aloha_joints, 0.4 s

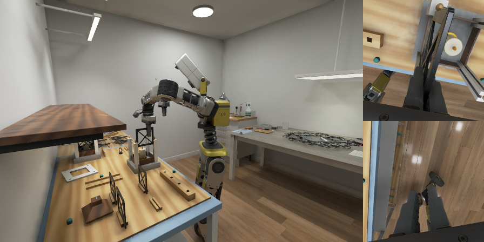R joints 134 81 -116 121 -75 102 -106, 329 -349 291, 0 0 -100, -56 -83 0, 14. L joints 116 37 -113 110 -72 77 -83, 407 132 233, 0 0 -100, 50 -87 0, 4. Torso joints 483. Base. Camera 262 1139 486, -6 -98 -17, -100 6 -1
[2.021, 0.641, -1.966, 1.912, -1.264, 1.348, -1.452, 0.03, 2.341, 1.421, -2.020, 2.110, -1.313, 1.782, -1.854, 0.13, 0.483, 0.000, 0.000, 0.000]

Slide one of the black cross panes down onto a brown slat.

[1.912, 0.620, -2.052, 1.927, -1.395, 1.217, -1.410, 0.00, 2.341, 1.422, -2.020, 2.111, -1.313, 1.782, -1.854, 0.13, 0.483, 0.000, 0.000, 0.000]
